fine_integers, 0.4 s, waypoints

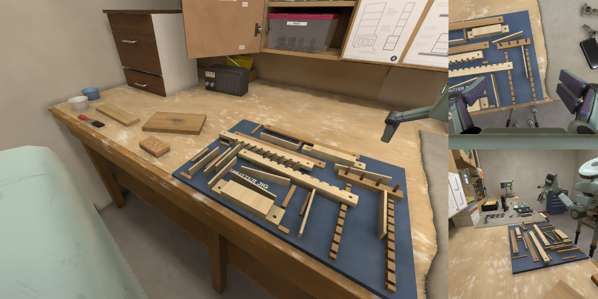R 626 -13 254, 44 0 -90, 0 -100 0, 120. Base. Head 44 37. Camera 219 61 442, 57 56 -60, 70 -71 0
62627,-1262,25420,30605,-75,7034,11996,0,0,0,7754,6377

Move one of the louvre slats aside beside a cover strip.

62562,-1253,25429,30601,-74,7044,12000,3314,6979,978,7753,6379
